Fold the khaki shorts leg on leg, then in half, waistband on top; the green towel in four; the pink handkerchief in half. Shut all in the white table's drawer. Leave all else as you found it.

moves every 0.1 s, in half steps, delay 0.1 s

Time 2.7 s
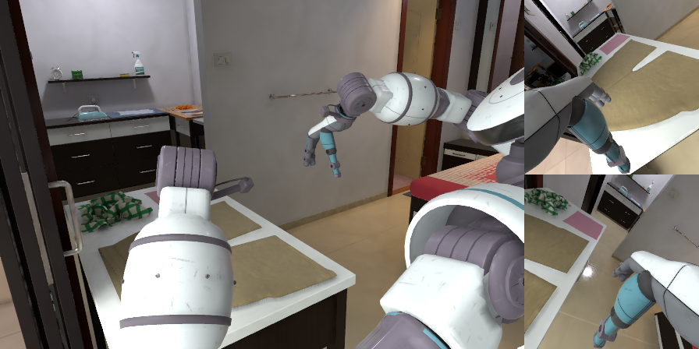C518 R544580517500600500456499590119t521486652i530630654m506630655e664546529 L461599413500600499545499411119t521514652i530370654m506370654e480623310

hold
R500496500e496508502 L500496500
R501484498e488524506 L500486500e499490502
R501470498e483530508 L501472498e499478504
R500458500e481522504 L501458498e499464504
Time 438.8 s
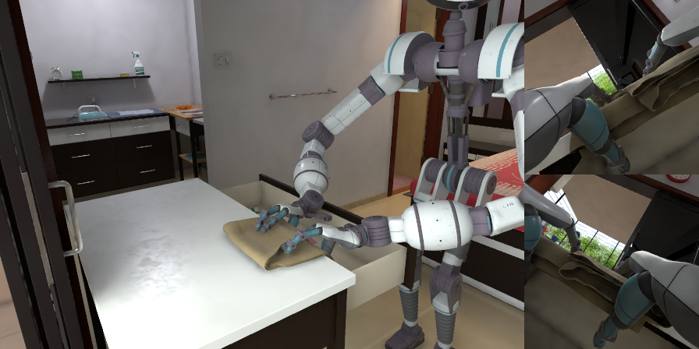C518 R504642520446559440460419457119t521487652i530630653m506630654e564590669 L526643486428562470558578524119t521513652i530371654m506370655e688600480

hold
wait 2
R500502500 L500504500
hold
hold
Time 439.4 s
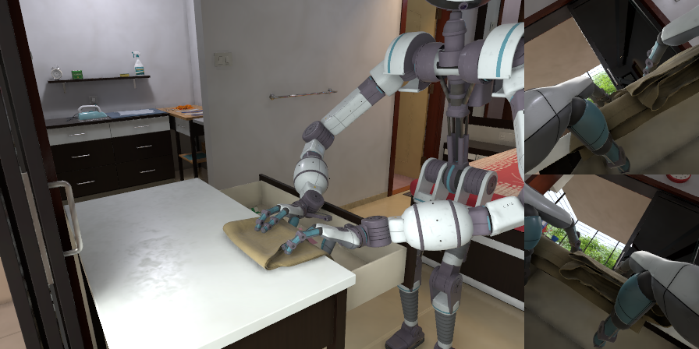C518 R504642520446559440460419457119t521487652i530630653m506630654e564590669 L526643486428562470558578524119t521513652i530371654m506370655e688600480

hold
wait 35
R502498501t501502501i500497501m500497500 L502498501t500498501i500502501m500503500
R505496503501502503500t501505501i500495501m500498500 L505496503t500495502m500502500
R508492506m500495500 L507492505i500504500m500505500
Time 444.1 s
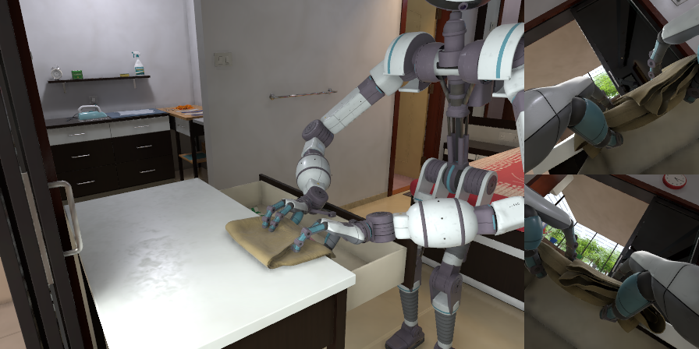C518 R508638523444557440462418458058t523527657i529601657m506610655e564589673 L530640489427562470557579524059t523473655i529398658m506388655e691600479

R507490505501500498500t500521492i500479496m500485498 L509490504t500480492m500519497
R508490506t501528490i500470494m500472497 L511488505t500489496i500510497m500511499
R510486510t500524492i500474495m500479498 L514486507t499498498i500505498m500505500
R514484512t500514496i500485497m500492499 L518484510t498510500i500497499m500498501
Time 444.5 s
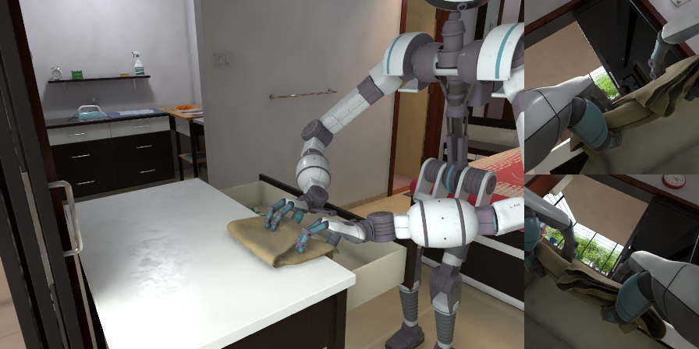C518 R508637523444557439462418458045t523527654i530592655m506593654e564589674 L530639489426561470556579524047t523472653i530406655m506404653e693600479

R517486514t499507498i500494499m500497500 L519484508t498507500i500498500m500500501
R515486513505500496500t499497500i500506500m500505501 L516486509t498509501i500493501m500496501e508490488
R512486511t499500499i500504500m500502501 L513494506t499504500i500498500m500499500e504492491
R505492506505500496500t498495500i500508500m500505501 L509498504t500506500i500496500m500496500
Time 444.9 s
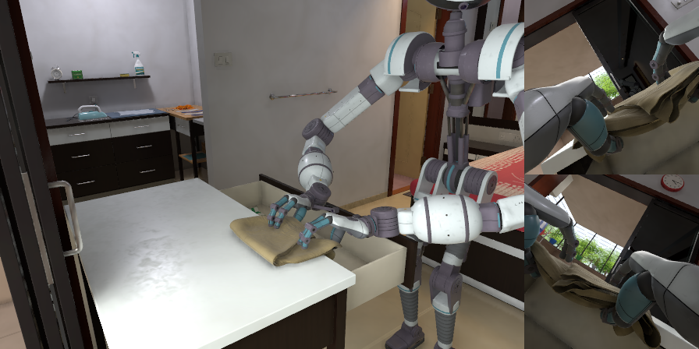C518 R511634525444557440462418458046t522524653i530590655m506592654e565588676 L533636490427561470556579524060t521483653i530402655m506402655e695599478

R505498503t499498500i500501500m500501500 L507500505t501500500i500499500m500499500
R505492503t499495500i500503500m500503500 L507494505t500499500
R507488505501500498500t499498500i500501500m500501500 L507490505t500496500i500502500m500502500
R507490505502500497500t499495500i500504500m500504500 L509490504499500497500t500496500m500501500
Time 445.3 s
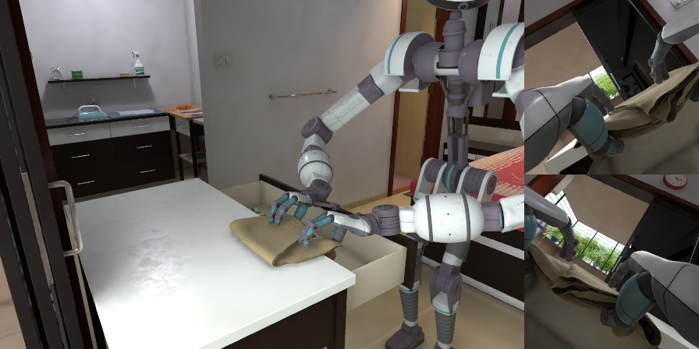C518 R512633526445559441460419457055t521520653i530595655m506595655e564587678 L535636491427562470557579524063t521484653i530401655m506401654e696598477

R504490505t500499500i501500500m500500499 L507490505t501488499i500507499m500504499
R504490505501500498500i500499500m500499500 L506490502502500497500t500498500i500502500m500503500
R507492505501500498500t500503500 L506494502502500497500t500497500i500504500m500505500
R505492503501500498500t500505500m500499500 L504492501t499498500i500502500m500501500
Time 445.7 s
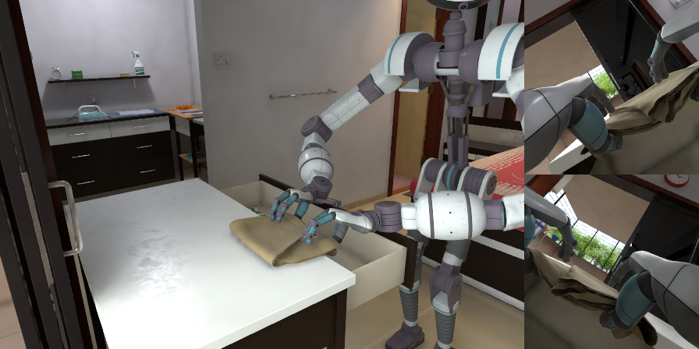C518 R513631527446560442459420456058t521517653i530596655m506596654e564586680 L536634492428563471558577525052t522477653i530405654m506404654e697598476

R503494502501500498500t501513498i500493499m500497499 L503494502501500498500t500487498i500509499m500503499
R502496501t500503500i500499500m500499500 Lt500499500i500501500m500501500
Rt500506500i500496500m500497500 Lt500494499i500505500m500504500
Rt500496501i500503501m500501501 L500500500t500506501i500496501m500500501
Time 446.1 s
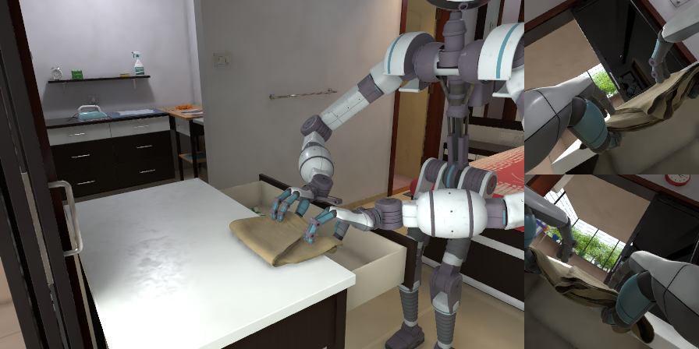C518 R514630528446561442458421455047t522525653i530592654m506594654e563585681 L537633492429564471559577525043t522472652i530410654m506407654e698597475

Rt500496500i500502500
hold
Rt500497500
hold
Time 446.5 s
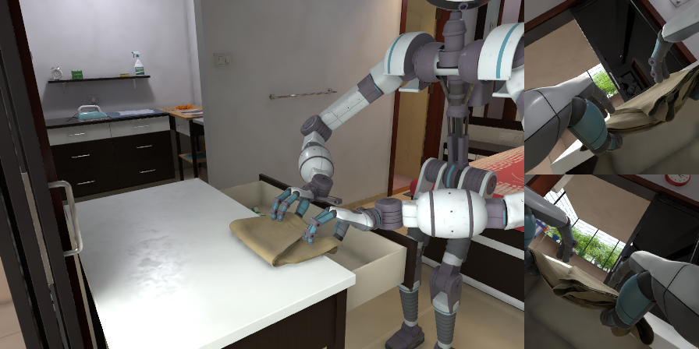C518 R514630528446561442458421455054t521520653i530594654m506594655e563585681 L537633492429564471559577525049t522476653i530407655m506407655e698597475

R500498500 L500498500
Rt500501500
hold
R500498500t500502500
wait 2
Rt500502500
hold
Rt499502500
hold
Rt499502500i500499500m500499500e493492500 Lt500499500i500502500m500502500
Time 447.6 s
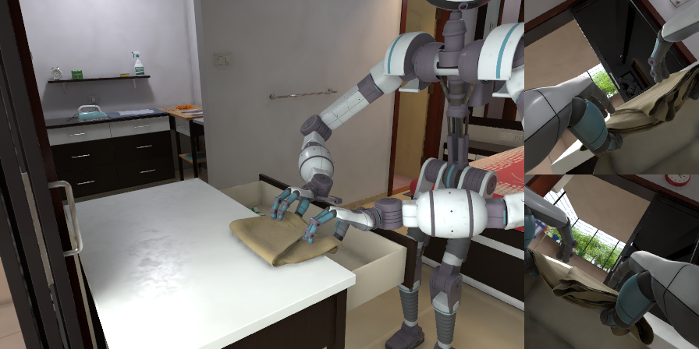C518 R514630528446561442458421455052t521522653i530594654m506594655e563585681 L537633492429564471559577525049t522476653i530407655m506407655e698597475

R500500500503498499500t500503500 L502500501498500499500t500497500m500501500
R500500500t501507499i500495500m500497499 Lt500499500
R503502502t500502500i500498500m500497500 L503498502
R505502503501500498500t500505500i500497500 Lt500492499i500506499m500503499
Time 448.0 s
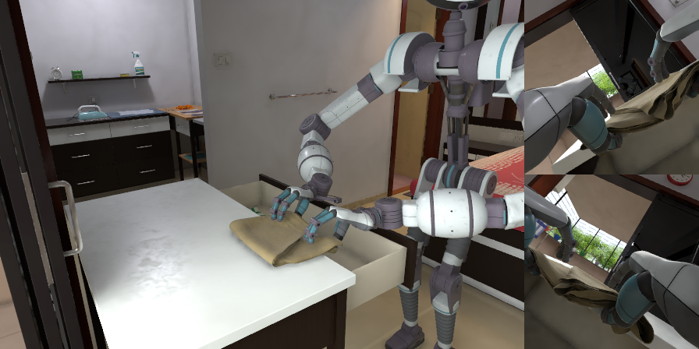C518 R514630528447562442459421454045t521526653i530591654m506592654e562583681 L537633492429564470559577525046t522475653i530409655m506408655e698597475

Rt501514498i500492499m500495499 L503498502501500498500t499500500i500501500m500501500
R502500504502500497500t500501500i500498500m500498500 L504500501t499497500i500504500m500504500
Rt500501500i500497500m500496500 L504500501t500498500i500503500m500504500
R503500502t500503500i500498500m500498500 L504502501i500505500m500505500
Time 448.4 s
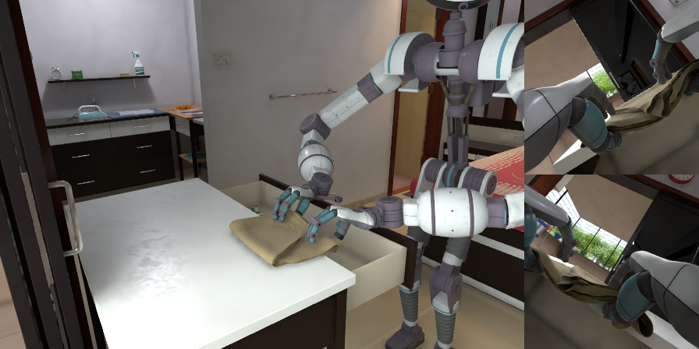C518 R514630528448563443457423453035t522532653i530587654m506588654e562583681 L538633493430565471560576525040t521472653i530412655m506411654e698597474

R503500502503500499500t500499500i500500501m500499500 L503500502499500497500t500496500i500505500m499505500
R503500502t500502500i500498500m500497500 L503500502t500497500i500504500m499504500
R502500501501500498500t499502500i500496500m500496500 Lt500497500i500504500m500505500
R503502502i500494500m500495500 L504502501t500497500i500504500m500505500
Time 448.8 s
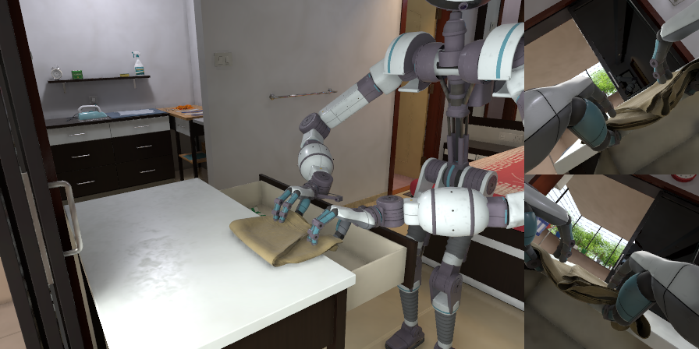C518 R515630529448564444457423452034t522531653i530586655m506586654e562583682 L539633493431566471561575525030t522468653i530418654m505417654e699596474

R503500502501500498500t500504500m500495500 Lt500497500i500504500m500505500
Rt500503500i500495500m500496500 L504500501t499496500i500504500m500505500
R502498501501500498500t500503500i500495500m500495500 L502498501501500498500t499496500i500504500m500504500
R502500504t500503500i500494500m500495500 L504500501t499496500i500504500m500504500
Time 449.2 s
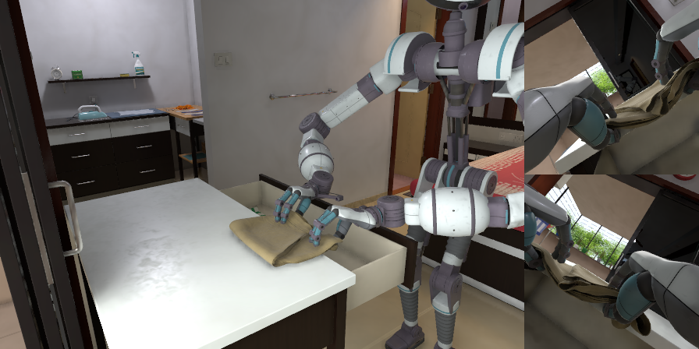C518 R515631529449565444456424452024t522535653i530579655m506580654e562582682 L539633493431566471561575525022t522465653i529423655m506423654e699596474

R502500504501500498500t500504500i500495500m500495500 Lt500496500i500504500m500504500
R502500504504500498500t500505500i500495500m500495500 L504502501t500496500i500504500m500504500
R502500504i500495500m500495500 Lt500496500i500504500m500504500
R502500504t499505500i500495500m500495500 L503500502t500496500i500504500m500504500
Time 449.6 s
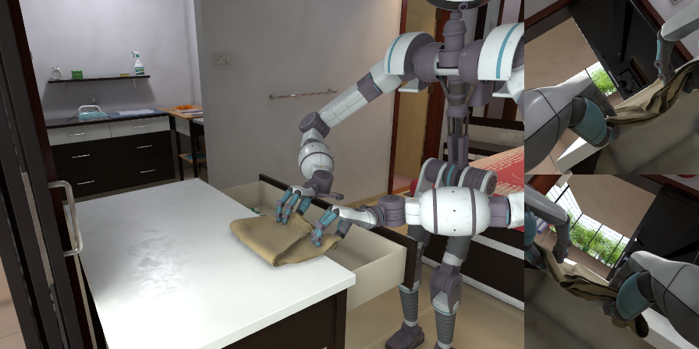C518 R516631530449567445455425451015t522539653i530574655m506575655e561582683 L540633493431566471561575525012t521460653i529428655m506428654e700596474

Rt499505500i500493500m500494500 Lt500496500i500505500m500505500
R503500502t500506499i500492499m500494499 L502502501501500498500t500495500i500505500m500505500
R502498501501500498500t500507499i500491499m500493499 Lt500495500i500506500m500506500
Rt500503499i500495498m500493499 Lt500495500i500506500m500506500
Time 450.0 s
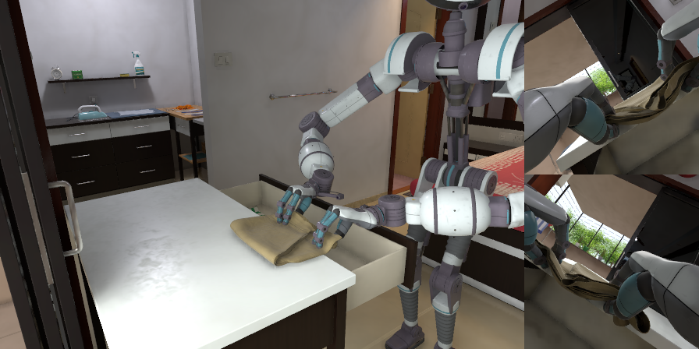C518 R516631530450567445455426450010t522540654i530570656m506571656e561581683 L540633494432567471562574526004t522457654i529432655m506432655e700596474

R499500502t500504499i500493498m500497499 L502500501t500493500i500507499m500507499
Rt501519494i499485494m501493496 Lt500489497i500508497m501505497
Rt503532489i499477491m501489494 Lt502474491i499517493m501510495
Rt504539484i498472488m501486493 Lt504461483i498525488m502515492
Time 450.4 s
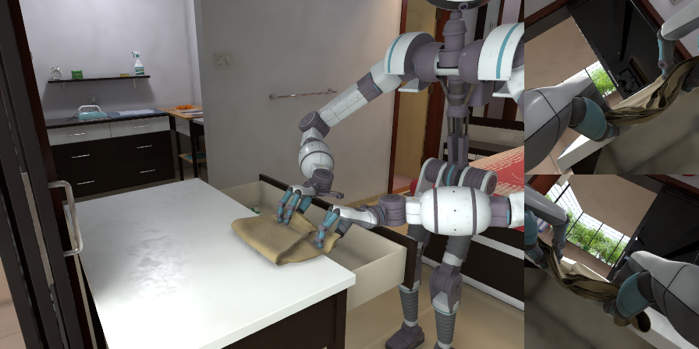C518 R516631531450567445455426450007t522541654i530568656m506568655e561581684 L541633494432567471562574526001t521457655i530437655m506434656e700596474

Lt505458482i498525488m501515493
Ri493476489
Rt504538484i496475488
Ri497474487
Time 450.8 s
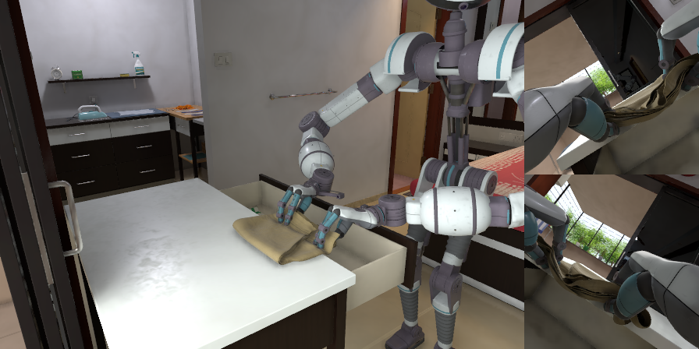C518 R517631531450567445455426450004t521542654i531566656m506568655e561581684 L541633494432567471562574526000t522455654i531437655m506437655e700596474

hold
Ri497474488
hold
hold
hold
Rt504538484
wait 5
R498498499 L498496499
R498494499 L498492499e497490491
R498486499501500498500 L500484500501500498500
R499478502502500497500 L502478501501502496500
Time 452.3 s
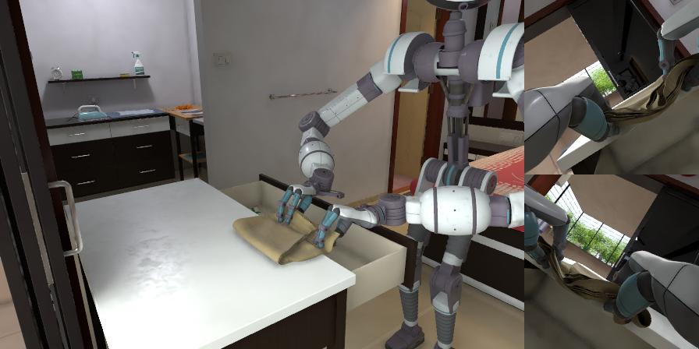C518 R517630531450567445455426450004t522542654i532566656m506568655e561581684 L540632494432567471562574526000t522455654i531437655m505437655e700596473

R500468500505500496500 L503470502502502494500
R502462501506500495500 L503462502503500492500
R504458501506500495500e477464506 L503458502503500492500
R505458503506500495500 L503458502503500492500
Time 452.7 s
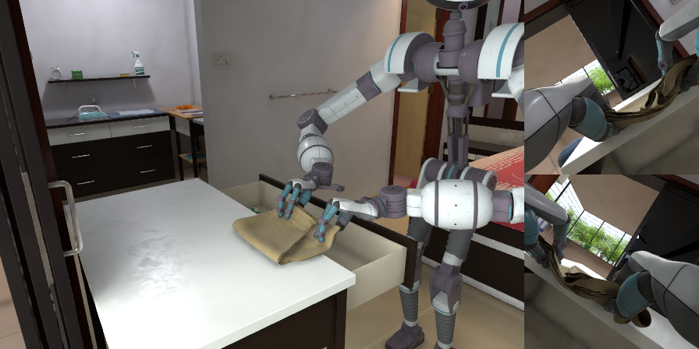C518 R517624531452570447453429448004t522542654i532566656m506568655e559577685 L541627494434570472565572526000t522455654i531437655m505438655e699592470

R505458503507500493500 L505460503504500491500
R505456503507500493500 L505458503504500491500e488468475
R505454503509500494500 L507456505505500489500
R508454506510500492500 L507452505504500488500
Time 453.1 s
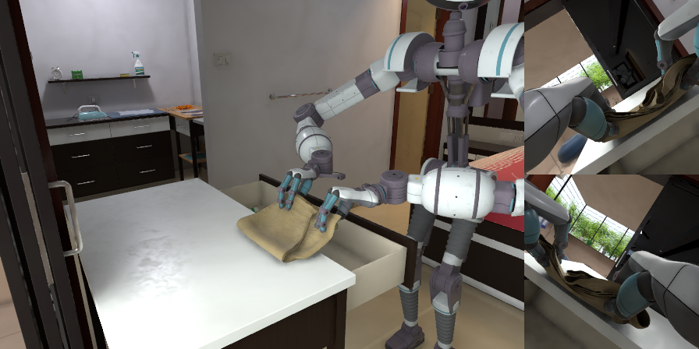C518 R518616531455574450450433445004t522542654i532566656m506567655e554570686 L542619495438574474568567528000t522455654i531436655m505438655e698587466

R509454504510500490500 L509454508505500486500
R508452506510500490500e474450502 L510454507505500486500
R510454507512500489500 L510454507506500485500
R510454507512500489500 L512456508506502485500
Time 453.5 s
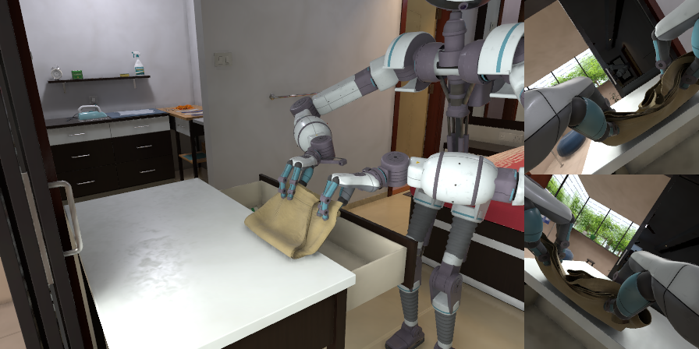C518 R520607532459580455446440441004t522542654i532566656m506567655e550562687 L543610496444580476574560530000t522455654i532436655m505438655e696581461

R514464507512500489500 L513462509506502485500e486464478
R514468507512500489500 L514468507505500486500e486466481
R516470509511500491500 L515470510506500487500e487472484
R515472510511500491500 L516474511506500487500e489476488
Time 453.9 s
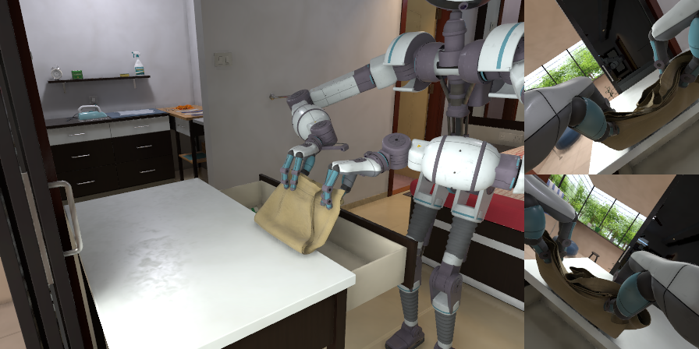C518 R522600534465586462442449437004t522542654i532566656m506567655e546554686 L546602497452586480579552532000t522455654i532436655m505438655e693574457

R515482510508500491500 L515482510505500489500
R513482506507498493500 L514484507502500489500
R511492505506500495500 L511492505503500492500
R507496505 L507494505
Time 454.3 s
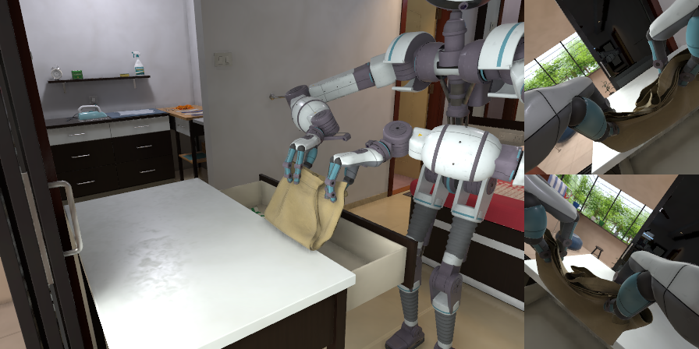C518 R525596536470590467439456434004t522542654i532565656m506567655e544549687 L549598499459590483583544534000t522455654i532436655m505438655e691570455

L502498501501500498500
R500498500m501487494
hold
Ri497473488
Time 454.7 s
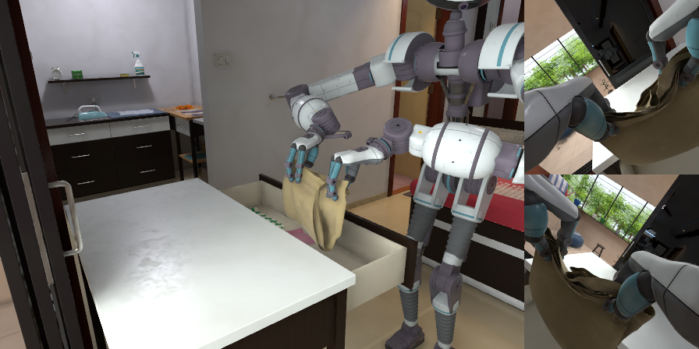C518 R526595537471590469439457434004t522542654i532566656m506567655e544548686 L550598500461590484584543534000t522455654i532436655m505438655e691569454

Rt504539484
hold
Ri499472487
hold
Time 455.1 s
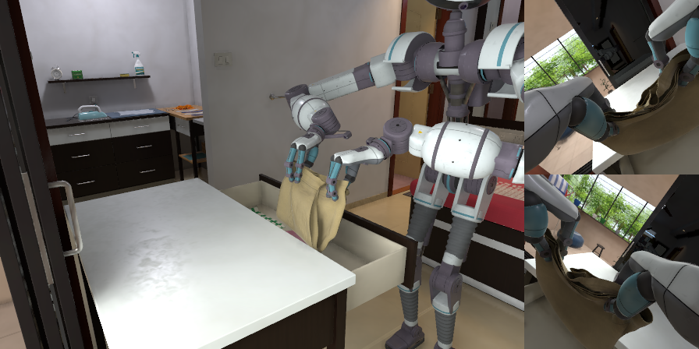C518 R526595537471590469439457434004t521541654i529566656m507566655e544548686 L550598500461590484584543535000t522454654i531437655m505438655e691569454

hold
hold
hold
hold
